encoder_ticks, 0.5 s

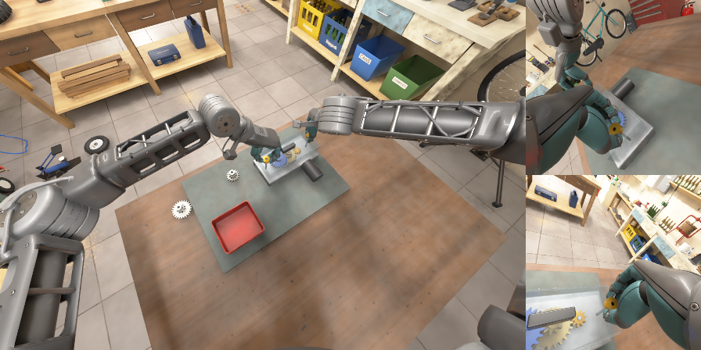R joints 116 45 -125 109 63 -62 87, 587 -219 109, 0 0 -100, 97 -26 0, 17, tips 16 31 124, 23 63 125, 7 63 125, -10 40 60. L joints 80 24 -81 91 93 -60 -19, 515 -58 111, -1 1 -100, -13 99 1, 15, tips 15 -32 123, 24 -62 125, 6 -62 125, -10 -40 60. Torso joints 374. Base. Head -8 64. Camera 222 -8 597, 44 -6 -90, -13 -99 0
3371,2564,622,3284,2764,1341,3039,17,16,31,124,23,63,125,7,63,125,-10,40,60,2962,2322,1128,3081,3106,1361,1829,15,15,-32,123,24,-62,125,6,-62,125,-10,-40,60,374,0,0,2048,1960,2773

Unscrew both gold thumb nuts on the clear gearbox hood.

3359,2660,629,3231,3021,1606,2346,1,15,46,119,22,52,122,6,56,121,-10,41,57,2997,2335,1071,3226,2739,1317,2536,1,17,-43,119,23,-55,123,6,-54,121,-10,-41,57,373,0,0,2048,1960,2773
